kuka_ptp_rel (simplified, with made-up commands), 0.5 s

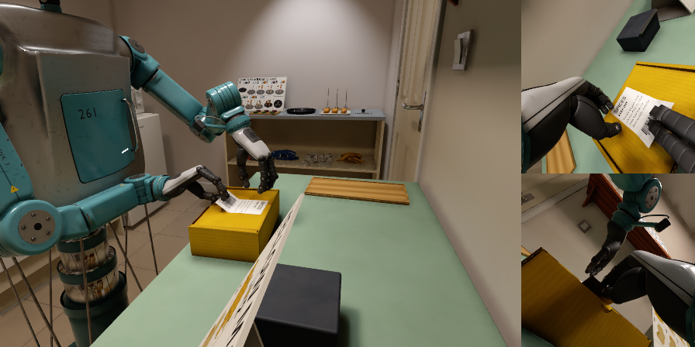R joints 21 7 -82 94 -83 -87 90, 408 20 879, 86 -10 -49, 50 -2 87, 0, tips 15 42 124, 21 52 125, 4 53 125. L joints 47 20 -51 109 27 -88 33, 481 48 901, -5 4 -100, -91 42 6, 30, tips 15 -24 124, 21 -69 125, 4 -69 125. Torso joints 313. Base. Camera 639 -614 1162, -20 93 -32, 98 20 -3

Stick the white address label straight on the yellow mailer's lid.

R: PTP_REL {A1 0.07, A2 0.09, A3 0.09, A4 0.07, A5 0.14, A6 0.09, A7 0.04}
L: PTP_REL {A1 -0.51, A2 -2.43, A3 -3.50, A4 -6.32, A5 -0.79, A6 4.57, A7 -1.13}
L: GRIP(30.0)
